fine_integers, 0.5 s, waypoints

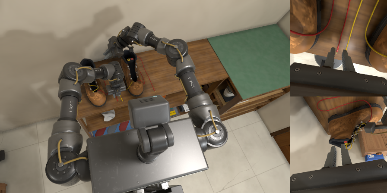R 688 55 255, 7 63 -77, -99 -7 -14, 14. L 515 29 56, -1 0 -100, 14 -99 0, 20. Base. Camera -26 91 1196, 39 -19 -90, -24 -97 10
68755,5477,25489,-18892,16809,5332,1446,51529,2900,5627,-31331,-2141,140,2046,0,0,0

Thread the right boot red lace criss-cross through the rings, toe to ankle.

68744,5560,25538,-18892,16807,5327,1446,51625,3053,1187,-31293,-2217,1,1746,2,0,-1
